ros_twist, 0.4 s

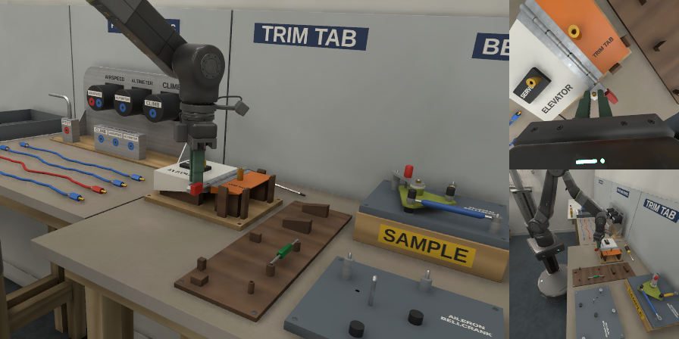R 467 294 85, 0 0 -100, 38 -92 0, 13. Base. Camera 570 -485 345, 2 96 -29, 100 0 8

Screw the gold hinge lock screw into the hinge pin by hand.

twist: {linear: {x: 0.000, y: -0.003, z: 0.000}, angular: {x: 0.00, y: 0.00, z: 0.30}}
gripper: {position: 0.000}
cmd_vel: {linear: {x: 0.000, y: 0.000}, angular: {z: 0.000}}
